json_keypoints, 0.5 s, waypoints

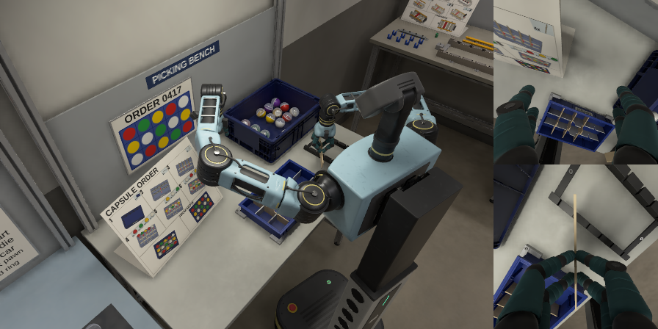R 408 -167 119, 0 -1 -100, -60 -80 1, 0, tips 19 -7 130, 19 7 130, -19 6 130, -19 -7 130. L 550 254 250, 0 0 -100, 64 -77 0, 112, tips 18 66 131, 19 -66 131, -19 -66 131, -19 66 131. Base. Camera -332 703 1160, 58 -38 -72, -55 -83 0
{"right": {"points": [408.8, -166.4, 239.3, 414.3, -159.1, 119.3, 402.3, -175.1, 119.4], "thumb": [18.6, -7.1, 129.7], "index": [18.6, 6.5, 130.1], "middle": [-18.6, 6.4, 130.2], "ring": [-18.6, -7.2, 129.9]}, "left": {"points": [550.5, 254.2, 369.6, 592.4, 203.6, 249.5, 508.4, 305.1, 249.7], "thumb": [18.5, 65.8, 130.9], "index": [18.6, -66.0, 131.0], "middle": [-18.6, -65.7, 130.9], "ring": [-18.6, 66.2, 131.0]}, "base": [0.0, 0.0, 0.000]}

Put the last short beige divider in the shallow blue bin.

{"right": {"points": [371.7, -56.9, 232.3, 371.2, -47.4, 112.2, 371.1, -67.4, 112.3], "thumb": [18.6, 3.0, 124.6], "index": [18.6, -9.5, 121.4], "middle": [-18.6, -10.7, 121.0], "ring": [-18.6, 9.3, 121.6]}, "left": {"points": [550.5, 254.6, 369.6, 592.4, 203.9, 249.5, 508.4, 305.4, 249.6], "index": [18.6, -66.3, 130.8], "middle": [-18.6, -65.5, 131.2], "ring": [-18.6, 66.4, 131.0]}, "base": [0.1, 0.2, 0.000]}
